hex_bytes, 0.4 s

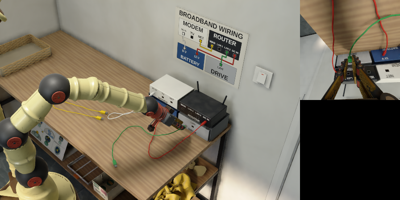R 149 1166 1262, 54 75 38, -58 1 81, 14. Camera 1277, 0 62 78, 100 0 0

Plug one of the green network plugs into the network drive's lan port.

851819A7A68D7F568CFFF
